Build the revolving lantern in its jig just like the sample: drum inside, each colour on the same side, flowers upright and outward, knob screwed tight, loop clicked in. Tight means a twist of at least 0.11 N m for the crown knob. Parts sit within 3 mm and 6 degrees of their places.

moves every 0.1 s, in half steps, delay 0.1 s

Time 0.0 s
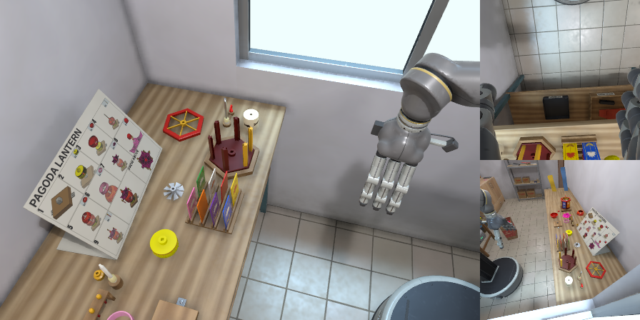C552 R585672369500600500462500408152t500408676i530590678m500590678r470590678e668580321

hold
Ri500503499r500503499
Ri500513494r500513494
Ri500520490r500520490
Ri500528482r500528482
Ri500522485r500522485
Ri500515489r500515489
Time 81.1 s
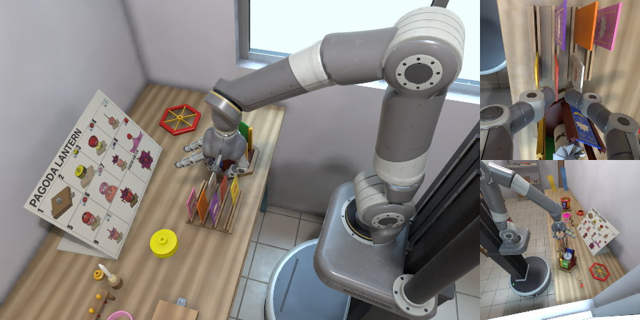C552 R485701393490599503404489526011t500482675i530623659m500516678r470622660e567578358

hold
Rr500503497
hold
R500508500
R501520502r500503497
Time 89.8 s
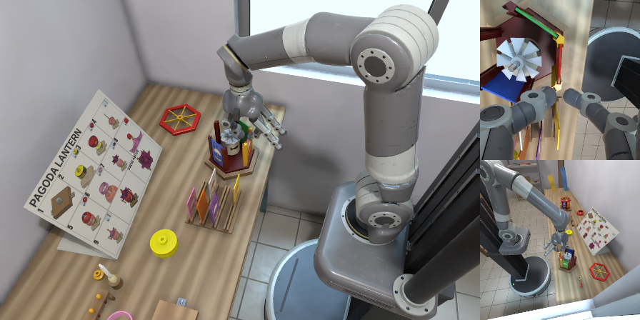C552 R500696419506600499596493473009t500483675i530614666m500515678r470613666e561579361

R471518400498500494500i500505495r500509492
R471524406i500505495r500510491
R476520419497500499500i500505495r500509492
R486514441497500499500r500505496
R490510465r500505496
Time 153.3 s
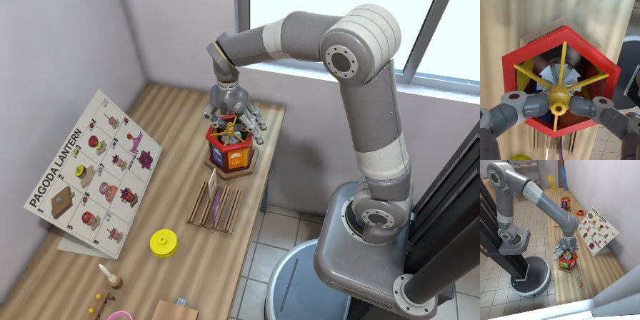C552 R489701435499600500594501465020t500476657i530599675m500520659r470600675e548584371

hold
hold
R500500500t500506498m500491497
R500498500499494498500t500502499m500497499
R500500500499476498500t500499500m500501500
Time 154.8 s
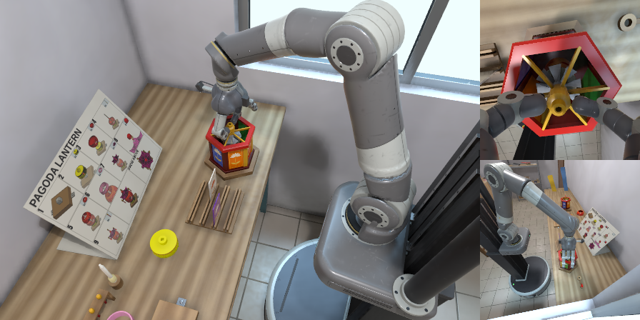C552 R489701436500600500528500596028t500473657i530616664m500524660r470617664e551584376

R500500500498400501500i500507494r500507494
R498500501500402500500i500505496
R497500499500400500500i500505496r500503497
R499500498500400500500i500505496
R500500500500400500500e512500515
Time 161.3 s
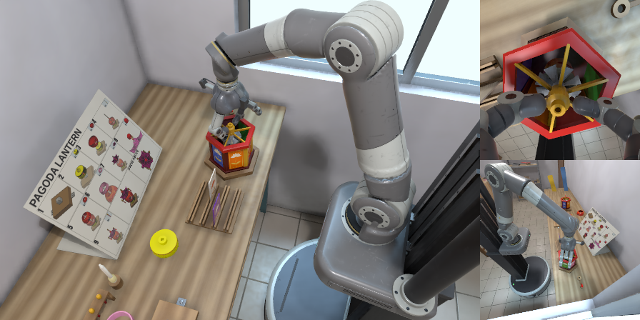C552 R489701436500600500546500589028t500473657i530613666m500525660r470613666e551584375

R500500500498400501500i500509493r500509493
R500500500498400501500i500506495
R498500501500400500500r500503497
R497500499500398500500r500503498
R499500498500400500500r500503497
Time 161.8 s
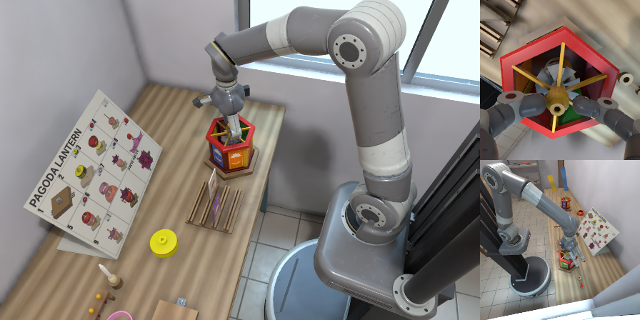C552 R488701435500600500452500588029t500472658i530622659m500525660r470621661e552584378

R500500500500400500500r500503497e514500514
R500500500500400500500r500501499
R500500500500400500500
R499500496500400500500
R499500498500402500500
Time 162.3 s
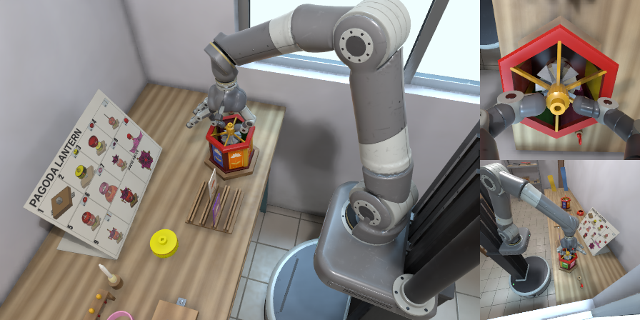C552 R488701435500600500402500519029t500472658i530623658m500525660r470623658e555584380

R502500499500402500500
R502500499500400500500
R499500498500400500500i500501499
R499500498499400498500r500501499
R502500499499400498500
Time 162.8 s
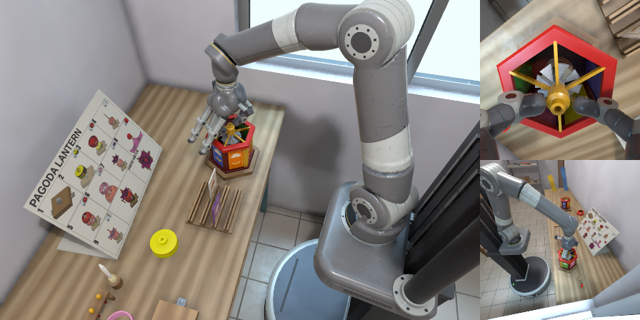C552 R489701435500600500435500424029t500472658i530623658m500525660r470623658e557584383

R502500499500400500500i500501499
R502500499500408500500
R500500500500420500500t500503500m500498500r500501499
R500500500500438500500t500505500m500495500
R502500499500458500500t500505500i500501500
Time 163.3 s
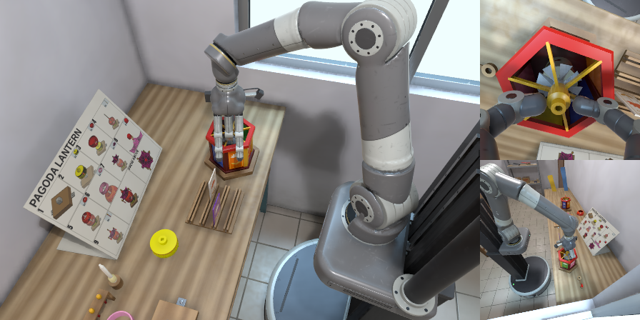C552 R489701435500600500511500401026t500474658i530624657m500523660r470625657e559584384

R502500499500478500500t500499499m500495500
R499502498t500500499m500499499
R499502498500518500500t500503497i500495504m500495497r500496504
R498502501500542500500t500507497i500493506m500492496r500493506
R498502501500568500500t500508497i500493506m500490496r500493506
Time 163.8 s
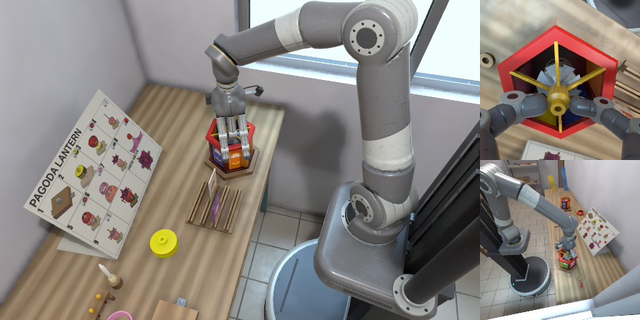C552 R489702435500600500506500400022t500475657i530621660m500520659r470622659e559584384

R498500501500590500500i500492506m500490496r500492506
R498500501500598500500i500492506r500492506
R498500501500600500500t500507497i500492506m500489495r500492506
R498500501500602500500i500492505r500492505
R498502501500602500500i500492505r500492505
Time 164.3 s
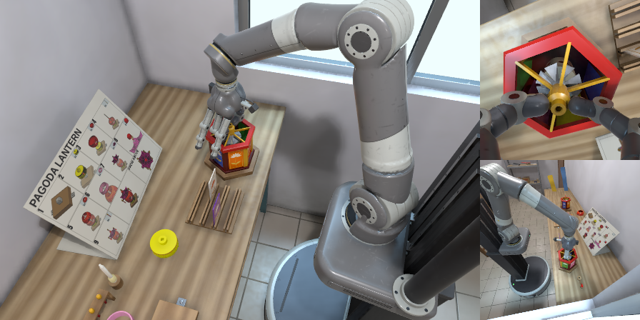C552 R489702435500600500424500435020t500476657i530610668m500519659r470610668e557584382

R498502501500600500500i500492505r500492505
R501502502500600500500i500492505r500492505
R501502502500600500500i500493504r500492504
R501502502500600500500
R501502502500600500500
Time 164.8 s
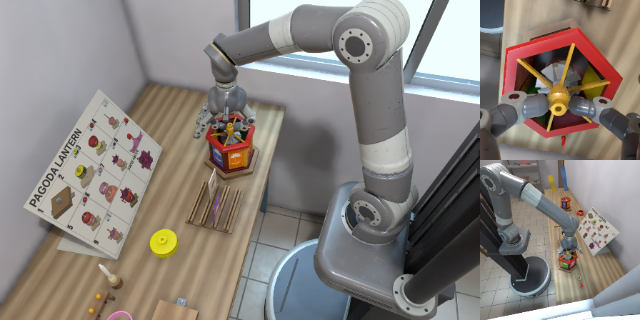C552 R489702435500600500404500526020t500476657i530599675m500520659r470598675e554584380

R501500502500602500500i500498500r500496502
R501502502500602500500
R501502502501600502500i500498501r500497501
R503502501501600502500i500497501
R503502501500600500500
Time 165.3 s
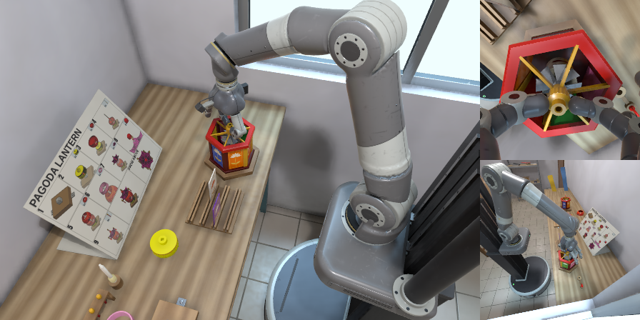C552 R489702436500600500468500595020t500476657i530597676m500520659r470594676e552584377

R502502499500600500500
R502502499500602500500
R502500499500602500500e497500497
R502502499500600500500
R502502499500600500500
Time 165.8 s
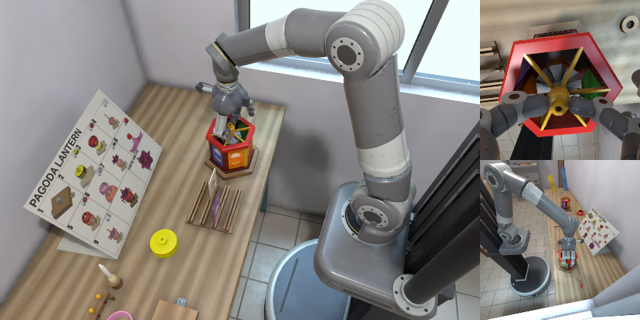C552 R489702435500600500560500580020t500476657i530594676m500520659r470594676e551584375

R502502499500600500500
R502502499500600500500
R501502497500602500500
R499502498500602500500
R499502498500600500500
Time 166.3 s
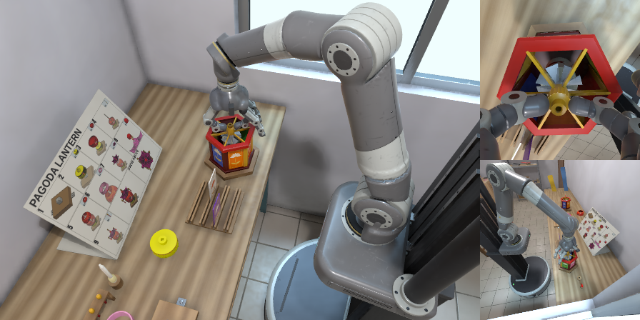C552 R489702435499600500600501495020t500476657i530594676m500520659r470594676e549584372

R499502498500580500500
R500502500499540498500
R500502500499510498500
hold
hold
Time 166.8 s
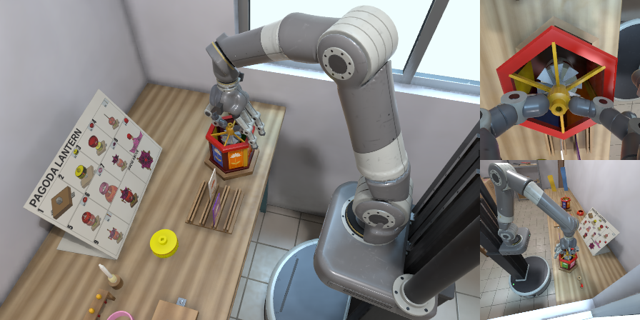C552 R489702435500600500591500459020t500476657i530594676m500520659r470594676e547584371

R502500499t500504499m500494498
R502498499500496500500t500501500m500499500
R500500500500478500500t500499500m500501500
R500500500500454500500t500497500m500503500
R501500502500428500500
R501500502500410500500
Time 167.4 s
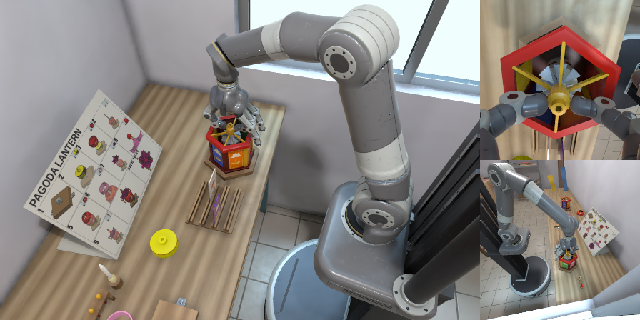C552 R490702435500600500600500491025t500473658i530594676m500522660r470594676e548584372

R501500502500402500500t500498499
R499500503500402500500
R498500501500402500500
R498500501498400501500t500501500i500506498m500501500r500506497
R500498500498400501500i500516492m500502500r500518491
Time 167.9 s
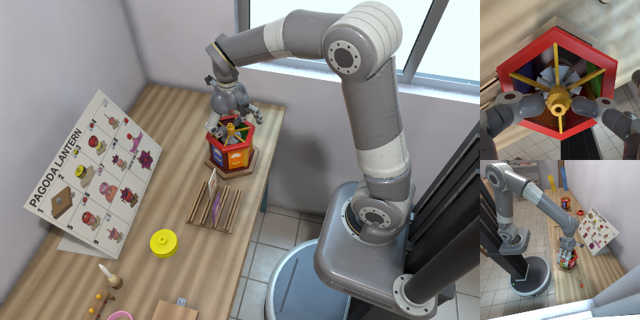C552 R489702435500600500565500576028t500472657i530595676m500523660r470595676e550584375

R500500500501402502500t500501501i500517491r500520489
R498500501501402502500i500519487r500518488
R498500501500402500500i500514490r500512491
R498500501500402500500i500512491r500510492
R500500500500402500500i500507494
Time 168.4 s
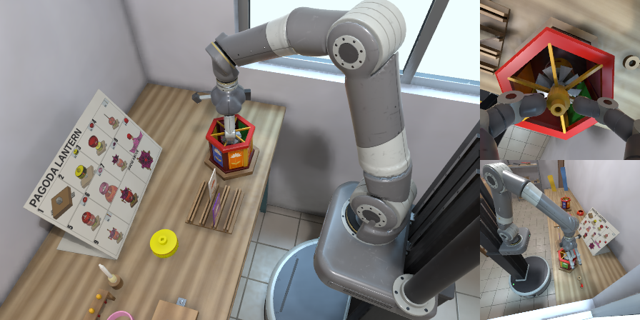C552 R489702436500600500476500597029t500472658i530620661m500525660r470620661e552584377

R500498500500402500500
R498500501500402500500r500502498
R499500498500402500500
R499500498500400500500i500503498
R499500498500402500500i500503498
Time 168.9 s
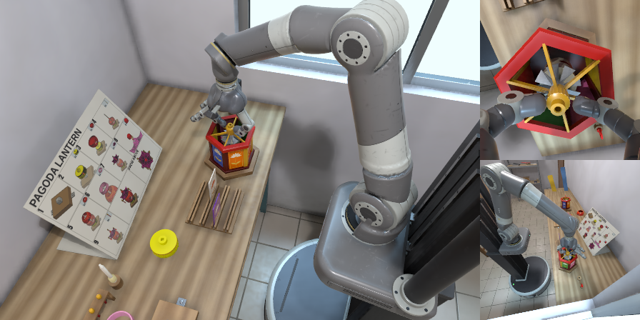C552 R489702435500600500407500536029t500472658i530619662m500525660r470624658e554584379

R499500498500402500500i500504497e512500515
R501500497500402500500i500504496
R502500499500402500500
R499500498500402500500
R500500500500402500500
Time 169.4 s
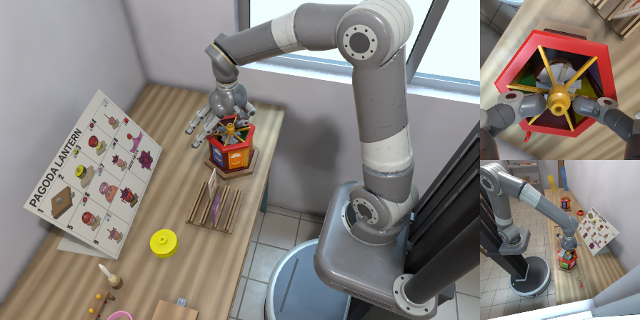C552 R489702435500600500416500445029t500473658i530624657m500525660r470624657e557584382

R502500499500402500500
R502500499500402500500
R502500499502410499500r500501500
R502500499502420499500t500503500m500498500
R500500500500438500500t500505500m500495500
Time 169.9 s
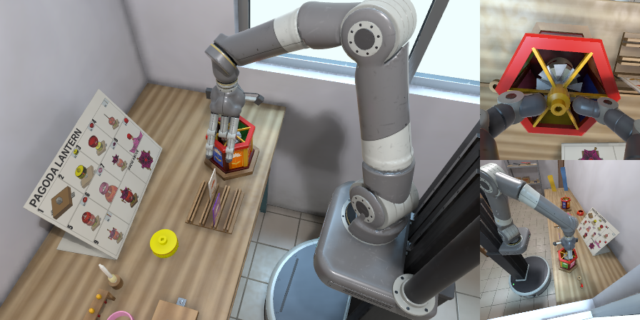C552 R489702435500600501490501401028t500473658i530624657m500524660r470625657e559584384

R500500500500458500500t500505500
R500502500500478500500t500499500m500495500
Rt500500499m500498499
R499502498500518500500t500506497i500495504m500490495r500495504
R498502501500542500500t500512494i500493506m500483490r500493506
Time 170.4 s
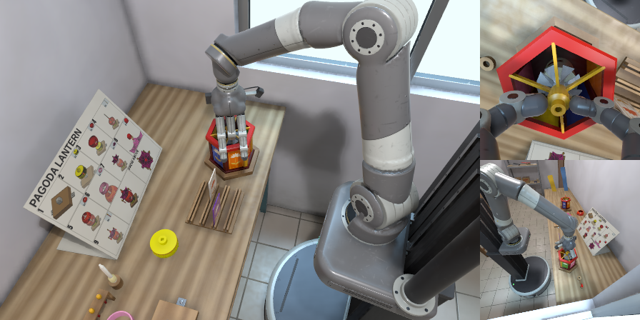C552 R489702435500600500509500400023t500474658i530624657m500521660r470625657e559584384

R498502501500566500500t500514493i500492506m500480489r500493506
R498502501500588500500t500514493i500492506m500480489r500492506
R498502501500598500500i500492506r500492506
R498502501498598501500i500492505r500492506
R498502501498598501500t500513494i500492505r500492505
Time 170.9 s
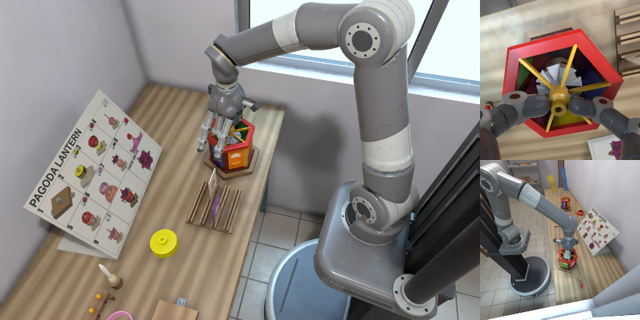C552 R489702435500600500432500427019t500477657i530612667m500519659r470612667e557584382

R498502501500600500500i500492505r500492505
R499502503500600500500i500492505r500492505
R499502503500598500500i500492504r500492505
R499502503500598500500i500492504r500493504
R499502503500598500500i500493504m500479489r500496502
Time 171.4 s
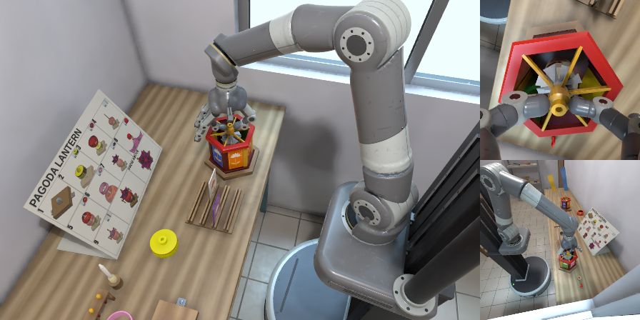C552 R489702435500600500401500513019t500477657i530600673m500519659r470601674e555584380

R501502502500598500500
R501502502500600500500i500497502r500499500
R501502504500600500500
R503502503500598500500r500498501
R503502501500598500500r500497501
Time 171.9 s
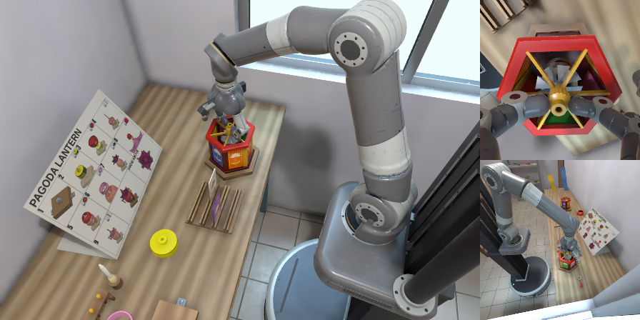C552 R489702436500600500453500588019t500477657i530595676m500519659r470598675e552584378

R503502501500598500500
R502502499501598502500
R502502499501598502500
R502502499500596500500
R502502499500590500500
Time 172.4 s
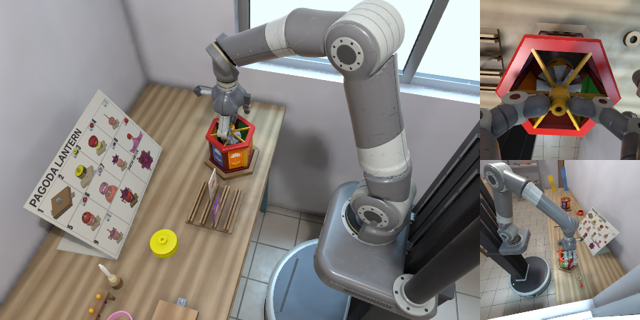C552 R489702436500600500544500590019t500477657i530595676m500519659r470595676e550584375

R502502499500582500500e499500498
R502502499500568500500
R502502499500556500500
R501502497500546500500
R502502499500540500500
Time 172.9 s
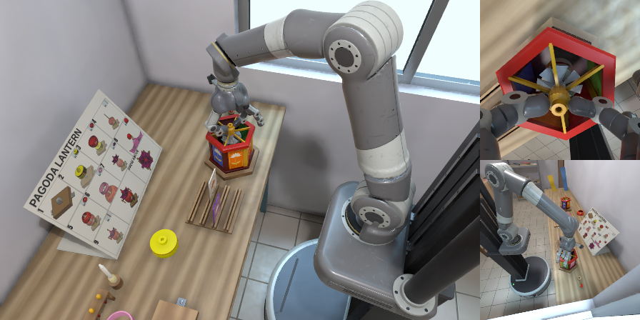C552 R489702435500600500588500547019t500477657i530595676m500519659r470595676e550584374

R502502499500534500500
R501502497500530500500
R501504497500530500500
R500504500499526498500
R500504500499516498500
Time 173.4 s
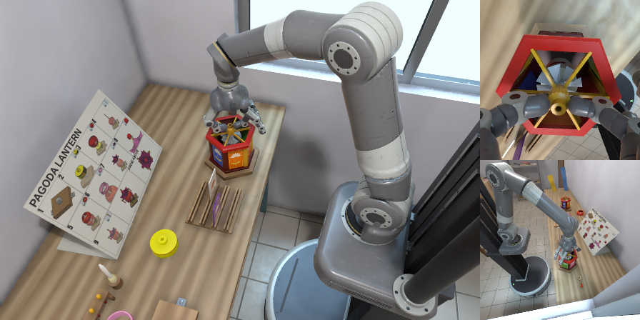C552 R489702435500600500598500520018t500477657i530595676m500519659r470595676e549584373

hold
hold
R501504497500508500500
R501504497500518500500
R500504500500520500500
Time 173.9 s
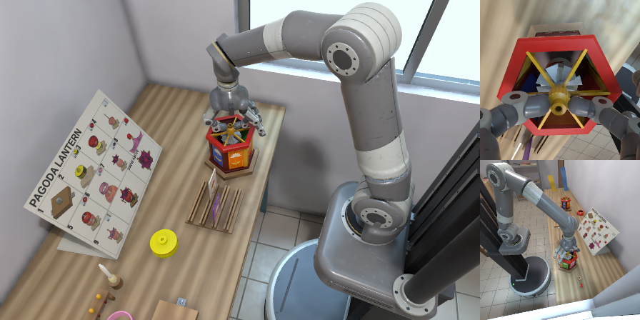C552 R489702435500600500599500511019t500477657i530595676m500519659r470595676e549584373

R500504500500520500500
hold
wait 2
R500500500500500500500
hold
hold
